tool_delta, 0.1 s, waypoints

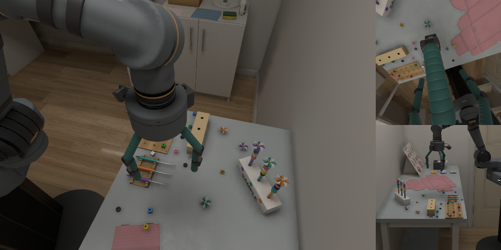R -48 430 257, 0 100 0, 17 0 -99, 128. Base. Camera 647, 1 77 64, 100 -1 0

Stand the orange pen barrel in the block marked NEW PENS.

R499497504500500500460 B500500500
